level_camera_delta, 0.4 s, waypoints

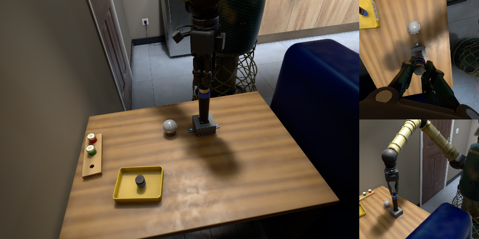R 50 333 531, 0 100 0, 36 0 93, 23. Camera 546, -5 68 73, 100 7 0

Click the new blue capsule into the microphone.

R500499500500500500522
